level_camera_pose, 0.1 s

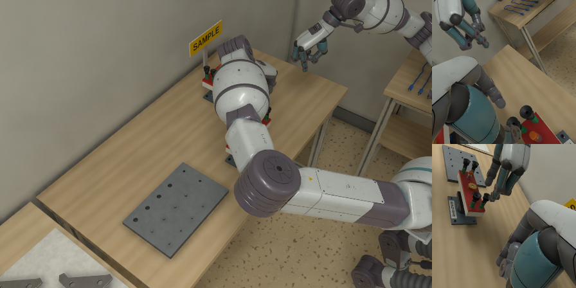R 315 885 1146, 0 100 0, -97 0 -24, 0, tips 29 54 100, 26 60 154, 9 55 93. L 146 907 1012, -3 100 -1, -73 -2 -69, 20, tips 29 -33 154, 22 -92 155, 8 -54 96. Camera 1123, 0 75 66, 100 0 0
R579721537500600500403500476000t500500500i500500500m500500500 L537727503497600499427498431020t500500500i500500500m500500500

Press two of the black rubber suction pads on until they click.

Rt500501501i500499500 L537727503497600499427498431031t559440466i507430478m497417552
